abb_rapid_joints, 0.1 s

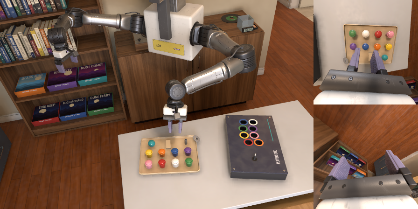R joints 115 56 -102 93 105 -97 122, 534 -360 1090, 1 2 -100, 100 7 2, 94. L joints 108 48 -111 93 -100 72 68, 630 320 994, 38 14 -91, 35 -93 0, 30. Torso joints 337. Base. Camera 1331 727 1860, -62 -43 -66, -50 86 -10
T_ROB_R: MoveAbsJ [115.4,56.2,-102.4,92.9,104.7,-96.9,122.1], vmax, fine, tool0;
T_ROB_R: g_MoveTo 94.0;
T_ROB_L: MoveAbsJ [108.3,47.5,-111.1,93.0,-100.5,71.9,68.3], vmax, fine, tool0;
T_ROB_L: g_MoveTo 30.0;
Set_torso [336.5];
Set_base [0.0,0.0,0.0];

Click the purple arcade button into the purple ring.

T_ROB_L: MoveAbsJ [107.6,48.0,-111.4,93.3,-101.1,71.3,68.5], vmax, fine, tool0;
